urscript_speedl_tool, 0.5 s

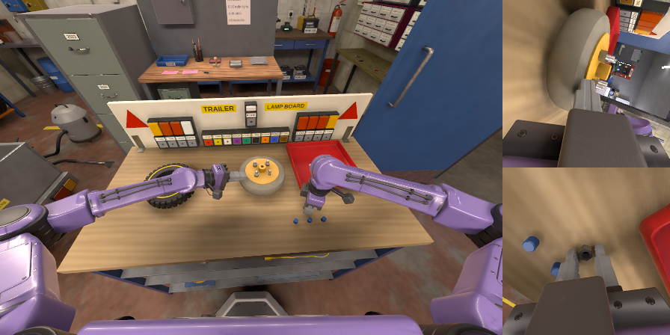R 210 558 305, 0 100 0, 32 0 95, 26. L -34 504 410, 85 36 39, 33 -93 15, 0. Base. Head -1 48. Camera 570, 0 74 67, 100 0 0

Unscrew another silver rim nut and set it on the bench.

speedl(in_tool([0.012, 0.006, -0.142, 0.00, 0.00, 0.04]), a=5) # right
rq_move(184) # right
speedl(in_tool([0.000, 0.000, 0.000, 0.00, 0.00, 0.00]), a=5) # left
rq_move(255) # left
set_base([0.000, 0.000, 0.000])
set_head([0.00, 0.00])
